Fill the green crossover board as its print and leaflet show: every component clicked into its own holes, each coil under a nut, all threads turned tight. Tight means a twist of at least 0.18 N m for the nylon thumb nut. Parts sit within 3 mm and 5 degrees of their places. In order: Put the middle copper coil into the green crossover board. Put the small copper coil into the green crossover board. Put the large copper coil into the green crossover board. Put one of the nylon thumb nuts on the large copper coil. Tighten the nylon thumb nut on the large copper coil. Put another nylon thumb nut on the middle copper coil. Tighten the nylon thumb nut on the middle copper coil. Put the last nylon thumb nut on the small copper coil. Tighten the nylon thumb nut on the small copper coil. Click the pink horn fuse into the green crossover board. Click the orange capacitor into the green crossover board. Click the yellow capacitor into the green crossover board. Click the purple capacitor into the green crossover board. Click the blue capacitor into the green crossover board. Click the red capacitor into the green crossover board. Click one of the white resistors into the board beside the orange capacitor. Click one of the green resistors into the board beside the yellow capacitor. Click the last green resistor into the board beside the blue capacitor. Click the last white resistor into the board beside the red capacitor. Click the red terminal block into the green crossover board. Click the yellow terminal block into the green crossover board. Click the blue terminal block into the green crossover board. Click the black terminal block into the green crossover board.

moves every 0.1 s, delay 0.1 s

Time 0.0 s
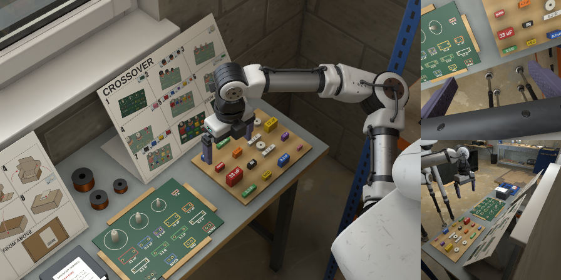C551 R509802481501600500579499562110e596764491

hold
B501502500
B505509500
B510517500
B514526500
B518532500
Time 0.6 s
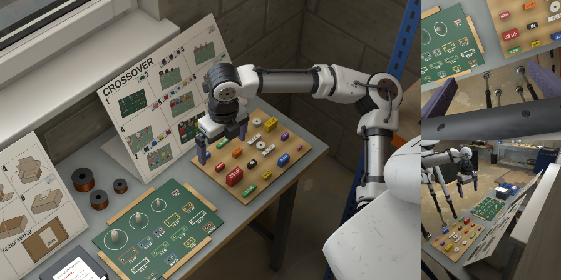C551 R506802480501600500579499562110e592764490

B520536500
B521538500
B521538500
B520535500
B518531500
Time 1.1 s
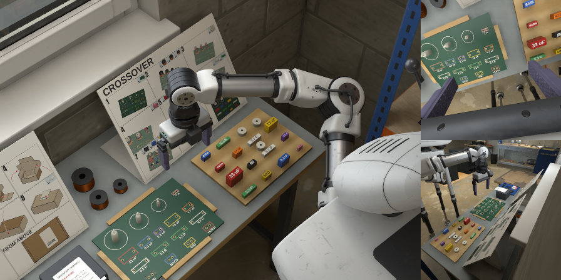C551 R482802476501600500579499562110e571764487

B514524500
B509517500
B504508500
hold
hold
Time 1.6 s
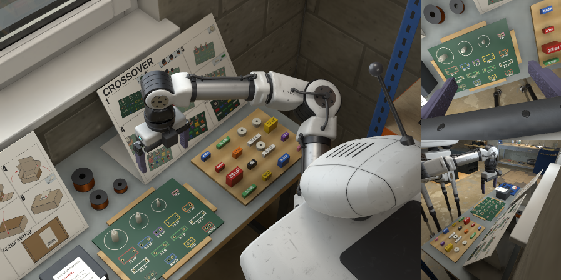C551 R471803475501600500579499562110e557764485

R493505501501496501460 B500500500
R483512501501492501460
R472519502502488502460
R466524503503485503500
R462526502503483503500
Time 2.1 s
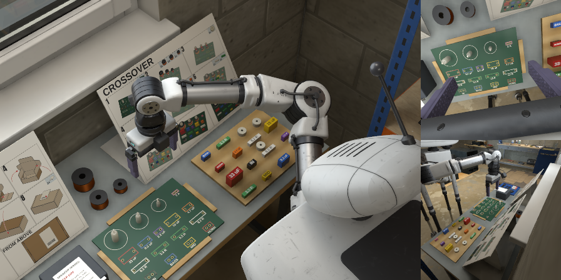C551 R463808476499600502570499572110e552767487

R461527502503482503500e471515504
R461527502502482504500e473516503
R462526503502483505460e474517502
R462526503502483505470
R462527502502483504500
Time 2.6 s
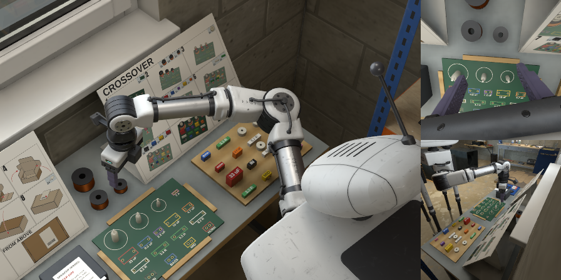C551 R442822477492600504544500590071e537776489

R464527502502484504500
R468526502501485504500
R476524501501489503500e486516499
R484523500501493503500e490510499
R491521500501496502500
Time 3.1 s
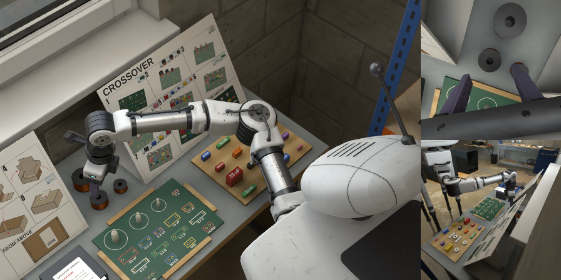C551 R426836478485599503520500598061e524786488

R497520500
R500515500
R500509501
R500503500
hold
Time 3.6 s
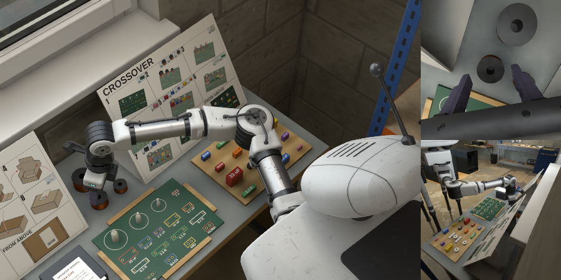C551 R425844478484599503517500599061e523790489

R500500500
hold
R500501500
R499508500
R498515500
R498519500
R499518499
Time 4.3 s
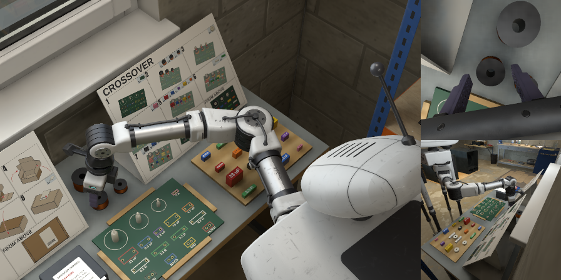C551 R424847478484599503517500598061e523792489

R500516499e499505500
R500514500
hold
R501503500
R500500500
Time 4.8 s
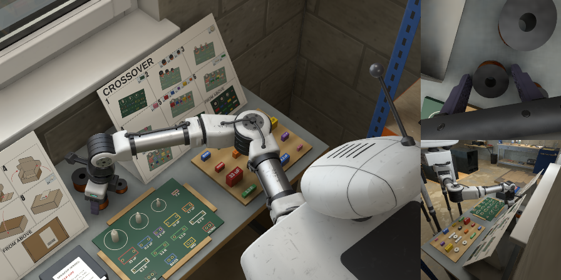C551 R424854478484599503517500598061e523795489

R500500500500500500460
R500500500500500500460
R500500500500500500460
hold
R500500500500500500460
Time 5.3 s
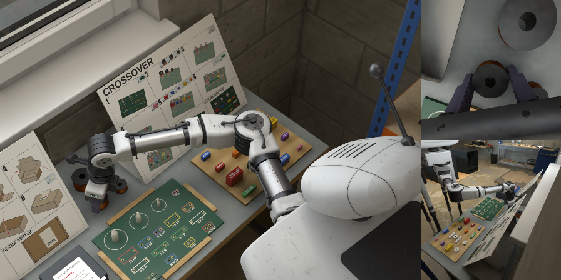C551 R424855478484599503517500598051e523795489

R500500500500500500490
R500494500500500500490
R501483500500500500490
R505470497
R512459493e510478501
R522461488e519478503
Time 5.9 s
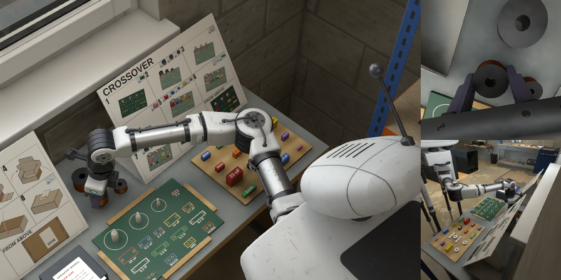C551 R425848477484599503517500598047e524793489

R532471483499501500500e526483504
R539485478e533491505
R543494477500501500500e534495504
R539499479500501500500e531497503
R530503483e524499502
